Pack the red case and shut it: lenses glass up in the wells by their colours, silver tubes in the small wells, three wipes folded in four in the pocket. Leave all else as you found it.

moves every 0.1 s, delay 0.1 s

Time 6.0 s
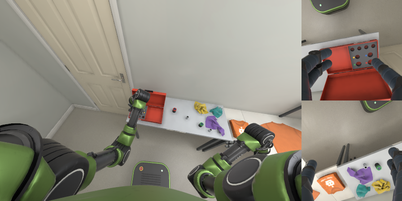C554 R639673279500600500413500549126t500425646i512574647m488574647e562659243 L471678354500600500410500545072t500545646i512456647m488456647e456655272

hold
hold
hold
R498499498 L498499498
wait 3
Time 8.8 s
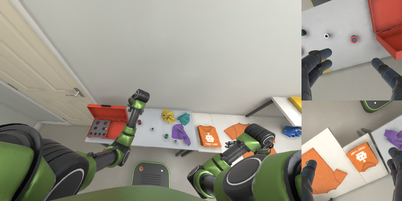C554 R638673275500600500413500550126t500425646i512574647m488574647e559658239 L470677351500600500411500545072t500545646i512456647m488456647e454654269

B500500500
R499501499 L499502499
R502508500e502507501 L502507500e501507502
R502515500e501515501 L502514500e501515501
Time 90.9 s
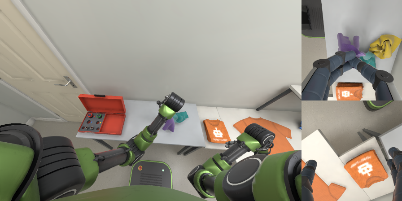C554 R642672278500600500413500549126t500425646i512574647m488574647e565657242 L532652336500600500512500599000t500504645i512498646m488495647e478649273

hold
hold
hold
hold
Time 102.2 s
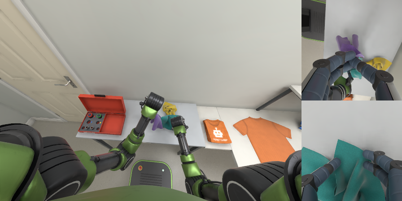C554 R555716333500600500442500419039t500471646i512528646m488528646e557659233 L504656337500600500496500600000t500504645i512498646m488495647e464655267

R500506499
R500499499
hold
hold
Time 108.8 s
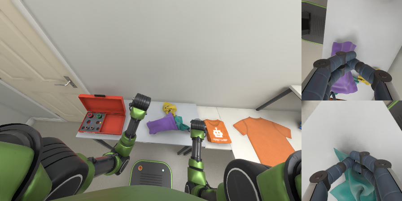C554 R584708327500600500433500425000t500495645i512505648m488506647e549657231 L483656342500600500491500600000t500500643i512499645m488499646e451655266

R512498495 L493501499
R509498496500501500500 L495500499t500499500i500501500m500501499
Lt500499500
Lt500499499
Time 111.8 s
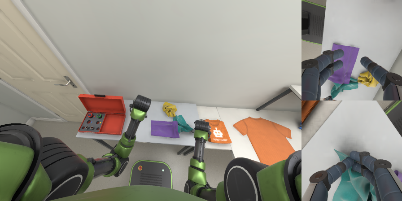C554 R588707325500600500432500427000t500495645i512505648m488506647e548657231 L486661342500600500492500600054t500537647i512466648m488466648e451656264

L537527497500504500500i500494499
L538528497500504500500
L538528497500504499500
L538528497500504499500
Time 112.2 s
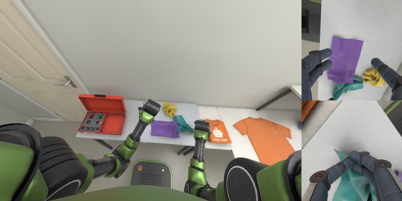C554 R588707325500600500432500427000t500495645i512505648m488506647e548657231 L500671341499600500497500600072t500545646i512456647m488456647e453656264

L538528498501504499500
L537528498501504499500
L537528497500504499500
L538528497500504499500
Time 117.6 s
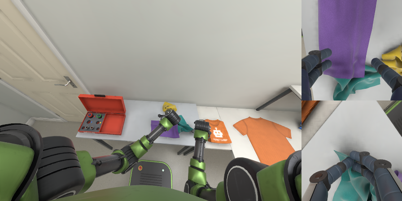C554 R595708322500600500432500426000t500495645i512505648m488506647e555657227 L537698336500600500507500600072t500545646i512456647m488456647e470654264

L502541496
L501528497
hold
L499503499
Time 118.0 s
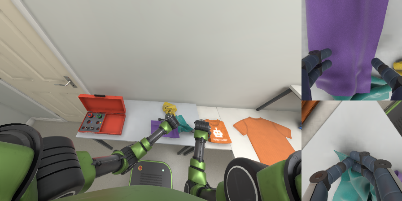C554 R595708322500600500432500426000t500495645i512505648m488506647e555657227 L538710335500600500507500600072t500545646i512456647m488456647e469654263

hold
hold
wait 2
L500501499
L500502499
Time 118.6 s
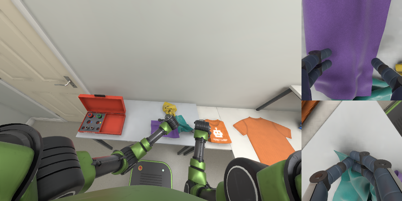C554 R595708322500600500432500426000t500495645i512505648m488506647e555657227 L538711335500600500507500600072t500545646i512456647m488456647e469654263

L499503499
L499504500
L499505500
L499506500
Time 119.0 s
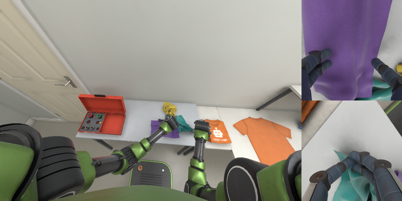C554 R595708322500600500432500426000t500495645i512505648m488506647e555657227 L538712335500600500507500600072t500545646i512456647m488456647e469654263

L499505499
L499505499
L499505499
L499506499
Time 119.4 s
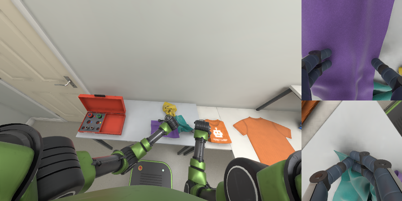C554 R595708322500600500432500426000t500495645i512505648m488506647e555657227 L538715335500600500507500600072t500545646i512456647m488456647e469654263

L499505499
L500504499
L499499499
hold
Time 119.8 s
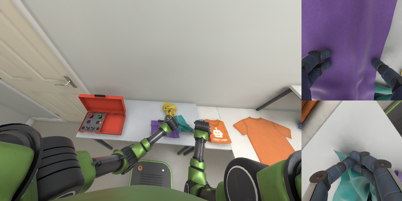C554 R588707325500600500432500427000t500495645i512505648m488506647e548657231 L532715339500600500507500600072t500545646i512456646m488456646e463653268

hold
hold
hold
hold
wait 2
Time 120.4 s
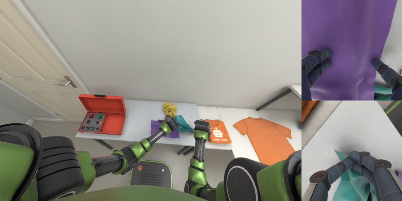C554 R595708322500600500432500426000t500495645i512505648m488506647e555657227 L538716335500600500507500600072t500545646i512456647m488456646e469654263

hold
hold
L500500500
L500501500
hold
L499502499
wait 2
R503498500500501500500 L499502499500500500500
R507495500500502500500
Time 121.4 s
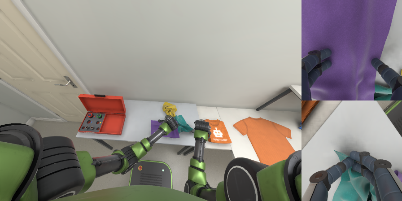C554 R589707326500600500432500427000t500495645i512505648m488506647e548657231 L532716339500600500507500600072t500545646i512456646m488455646e463653268

R512493500500503500500 L499501499
R516491500500504500500
R520489500500506500500
R522487500500506500500 Lm500501501
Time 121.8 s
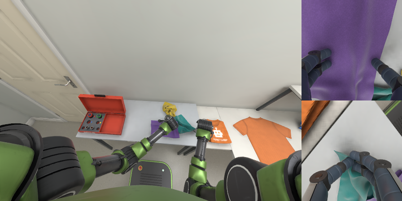C554 R593705326500600500429500430000t500495645i512505648m488506647e548657233 L532715339500600500507500600072t500545646i512456646m488455646e463653268

R524487500500507499500
R524487501500506499500
R522488501500506499500
R518490500500505500500
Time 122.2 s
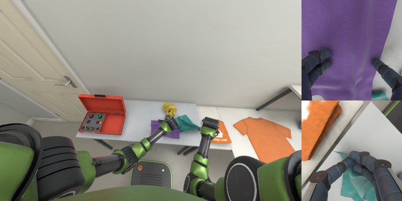C554 R603700326500600500423500436000t500495645i512505648m488506647e550657239 L532715339500600500507500600072t500545646i512456647m488456647e463653268

R513492500500504500500 Lm500501500
R509494500500503500500
R505496500
hold
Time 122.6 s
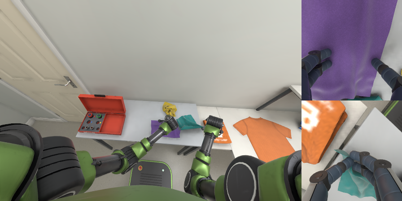C554 R613699323500600500421500439000t500495645i512505648m488506647e558658237 L538716335500600500507500600072t500545646i512456647m488456647e470653264

hold
hold
hold
L498502499
hold
Lm500499500
L498501499
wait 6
L498502498
hold
hold
L498501499
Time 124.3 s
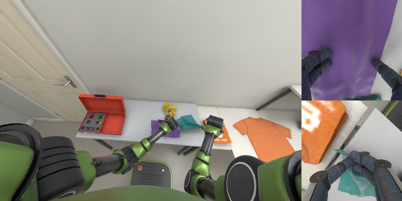C554 R613698323500600500421500439000t500495645i512505648m488506647e558658238 L538716335500600500507500600072t500545646i512456646m488456647e470653264

Lm500499501
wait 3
L498502498
L498503498
L498504498
L498505499
Lm500499500
hold
L498505498
hold
Lt500501500
L498505498
hold
hold
R507497499t500524485i500478488m500480489
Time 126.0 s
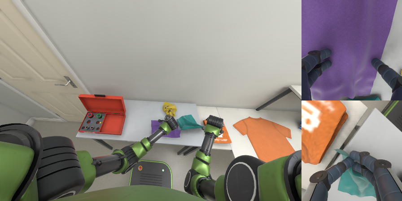C554 R607698327500600500420500439000t500495645i512505648m488506647e552657242 L532716339500600499507501600073t500545645i512455646m488455646e463653268

R514495499t500528482i500475486m500477487 Lm500500501
R519493498t500528481i500474485
R519493498
R514494499 L497506498
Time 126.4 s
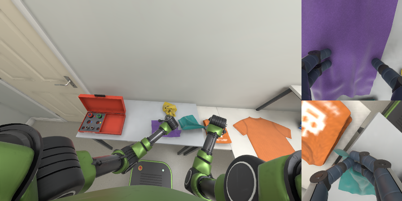C554 R611697326500600500421500439000t500496645i512505647m488506647e553657243 L532716339501600499507501600073t500545645i512456646m488455646e464653268

hold
hold
Li500501501
hold
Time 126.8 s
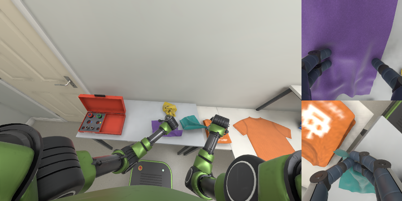C554 R620696323500600500421500439000t500496644i512504647m488507647e560658241 L539716336501600499506501600073t500546645i512456646m488455646e470653264

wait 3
R501498499
R504497499m500475486
R510496499
R515494499
R517493499
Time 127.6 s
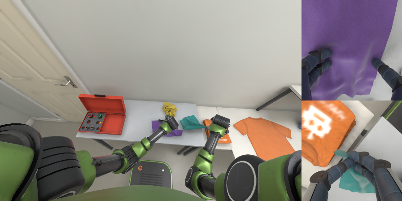C554 R615696326500600500421500439000t500497644i512504647m488507647e555657246 L532716339501600499507501600073t500546645i512456647m488456647e464653268

R515494499
R510496499 Lm500501500
hold
Li500499500
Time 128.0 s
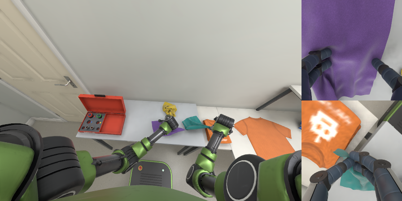C554 R626695323500600500421500439000t500497644i512504647m488507647e563657244 L539716336501600499506501600073t500546645i512456647m488456647e470653264

hold
Lm500500501
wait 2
L496507498
L496509498
L496511498
Lm500500501
L496512498
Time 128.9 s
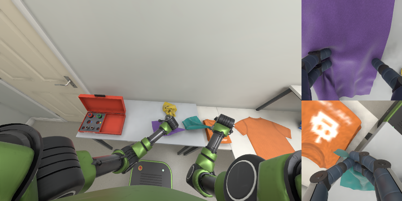C554 R620694326500600500421500439000t500497644i512504647m488507647e556657247 L533716339501600499507501600073t500545645i512455646m488456646e464653269

hold
Li500500501
Rt500527482 Lt500500501
hold
Li500501501
hold
Lt500501500
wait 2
R502492501500502499500 L496512497m500501501
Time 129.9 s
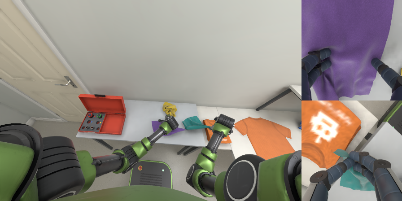C554 R620694326500600500421500439000t500497644i512504647m488507647e556657248 L533716340501600499507501600073t500545646i512455646m488455646e464653269

R502484501500505499500 Li500502501
R501476501500507500500 Lm500502501
R501471502500508500500 Lt500501500
R502467502500509500500
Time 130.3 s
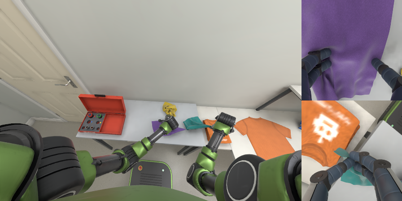C554 R620688326500600500417500444000t500497644i512504647m488508648e557657249 L533716340501600499506501600073t500546645i512456647m488455647e464653269

R503467502500510499500
R503471502501509499500
R503476502501507499500t500523484
R502485500t500521486
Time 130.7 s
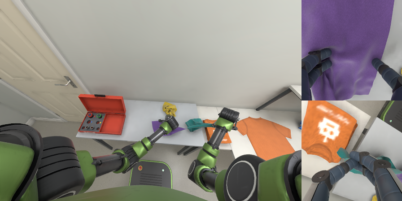C554 R619679327500600500412500453000t500502642i512504647m488510649e559656253 L533716340501600499506501600073t500546645i512456647m488456647e464653269

R502491500500502500500
hold
Li500500501m500500501
Lt500500501
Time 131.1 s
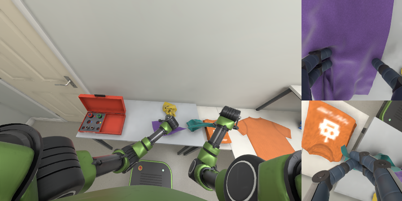C554 R619677327500600499411499454000t500502642i512504647m488510649e560656254 L533716340501600499506501600072t500546646i512456647m488456646e464653269

hold
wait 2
R510493500501503499500 Li500500501m500499501
R518489500501505499500
R523486500500507499500
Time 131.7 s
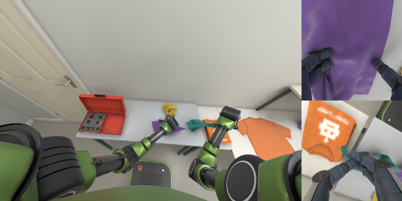C554 R621676327500600500411500455000t500502642i512504647m488510649e561656255 L533716340501600499506501600072t500546646i512456647m488456647e464653269

R523486500500507499500 Lt500499500
R516490500500505500500 Li500499501
hold
Lm500499501
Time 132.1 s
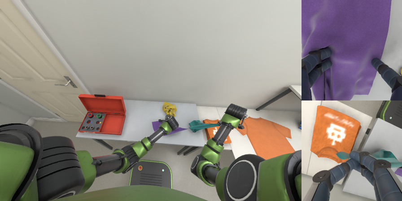C554 R633674323499600499408499461000t500504641i512505647m488507648e571655255 L540716336501600499506501600072t500545646i512456647m488456646e471653265

R503496500 Lt500500499
hold
hold
hold
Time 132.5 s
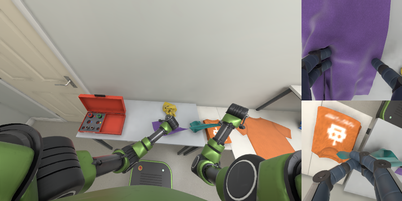C554 R627673326499600499408499461000t500504641i512505647m488507648e564655258 L533716340501600499506501600072t500545645i512456647m488456646e464653269

Lt500494500i500505500m500505500
L493511496t500494501
Lt500494501m500505500
Lt500495501i500505501m500505501
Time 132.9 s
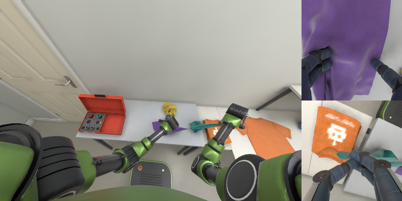C554 R627673326499600499408499461000t500504641i512505647m488507648e565655258 L533716340501600499506501600066t500542645i512458646m488459646e464653269

Lt500495501i500505501m500505501
Lt500495500m500505501
Lt500495500i500505501m500505501
Lt500495500m500505501
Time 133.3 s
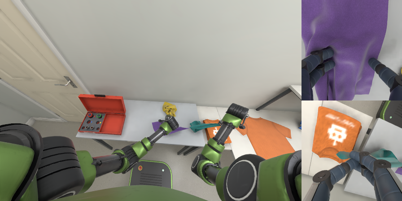C554 R634673323499600499408499461000t500504641i512505647m488507648e571655255 L540716336501600500506500600060t500538646i512460646m488463646e471653265

Lt500495500i500505500
Lt500495500i500505500m500505500
Lt500495500i500505500
Lt500495500i500505501m500504501
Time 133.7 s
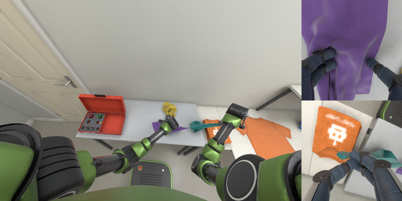C554 R634673323499600499408499461000t500504641i512505647m488507648e571655255 L540716336501600500506500600051t500534645i512464646m488467646e471653265

Lt500495500m500504501
Lt500495500i500504501m500504501
Lt500495500i500504501m500504501
L493511498t500496500i500504501m500504501
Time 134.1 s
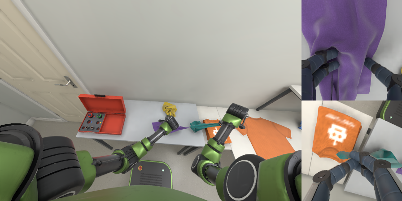C554 R634673323499600499408499461000t500504641i512505647m488507648e571655255 L540716336501600500506500600042t500530645i512468646m488471646e471653265

Lt500496501i500504501
Lt500496501i500504501m500504501
Lt500496500i500504501
Lt500495500i500504501m500504501
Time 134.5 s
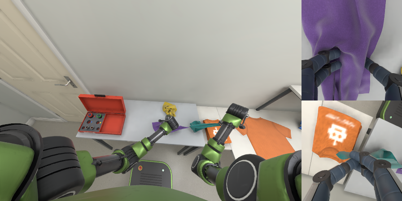C554 R634673323499600499408499461000t500504641i512505647m488507648e571655255 L540716336501600500506500600034t500525646i512473646m488476646e470653265

Lt500495500i500504501m500504501
Lt500495500i500504501
Lt500496500i500503501m500503501
Lt500496500i500503501m500503501
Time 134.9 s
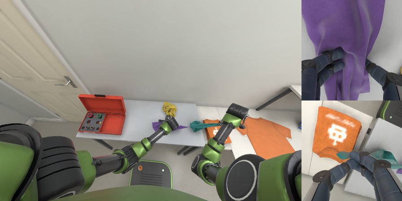C554 R634673323499600499408499461000t500504641i512505647m488507648e571655255 L540716336501600500506500600022t500520645i512479646m488481646e470653265

Lt500496501i500503501m500503501
Li500503501m500503501
Lt500497500i500502501m500502501
R501497499500501499500 Lt500496500i500502501m500502501
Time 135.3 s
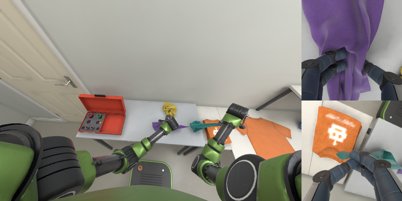C554 R634673323499600500408499461000t500504641i512504647m488506648e571655255 L539716336501600501506499600012t500515645i512484645m488487645e470653264

Li500502501m500502501
Lt500497501i500502502m500502502
R507495500500501499500 Lt500497501i500501502m500502502
R519489499500504499500 Lt500497501i500502502m500502502
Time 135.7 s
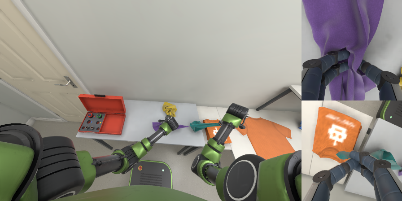C554 R634673323500600499408499462000t500504641i512504647m488506648e571655255 L539716336501600501507499600004t500511645i512488645m488491645e470653264

R531482499500506499500 Lt500499500i500503501m500503501
R538478498501507499500 Lt500502500i500503501m500503501
R535480498501506499500 Li500503501m500503501
R523486498t500518487 Lm500497501
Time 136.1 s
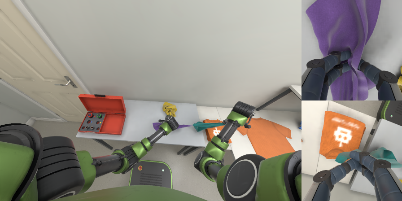C554 R637668326499600500405499468000t500505641i512505647m488508648e572652264 L534716340502600501507499600000t500511645i512493645m488497645e464653268

R511491499500502498500 L492511497i500502502
Lt500501501i500502502
Lt500501500i500498501
Lt500490496i500505497m500503499
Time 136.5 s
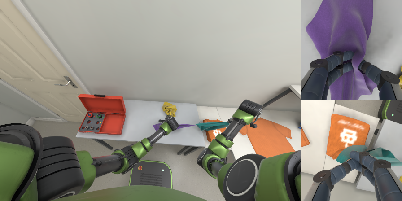C554 R646667323499600499405499469000t500505641i512505647m488509649e579652262 L540716336502600501507499600000t500513645i512496646m488497644e470653264

Lt500479489i500513493m500512495
Lt500471483i500520489m500518491
L492511497
hold
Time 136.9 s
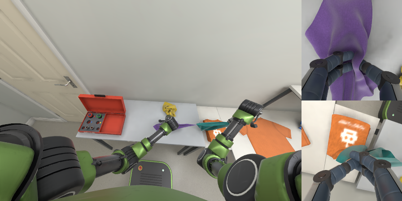C554 R647667323499600499405499469000t500505641i512505647m488509649e580652262 L540716336502600501507499600000t500512644i512496645m488497643e470653264

L492512497
hold
hold
R535480498
R562465497
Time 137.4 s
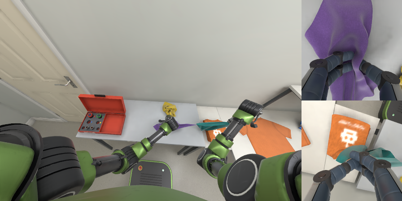C554 R647666323499600499405499469000t500505641i512505647m488509649e581651263 L540716336502600501507499600000t500512644i512496645m488497643e470653264

R560466497
R536478497t500512491
Rt500507494i500482490m500482490
hold
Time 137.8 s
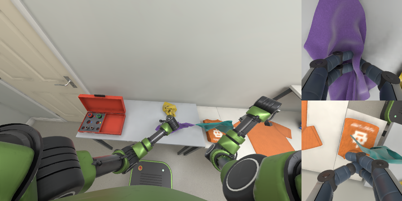C553 R661656325500600500405500470000t500512636i512495643m488498643e589644270 L537715338501600501507499600000t500511644i512496645m488496644e467652266

Rt500510493m500485492
R498500500500500500500
Rt500484509i500509504m500507504
L495512497t500474485
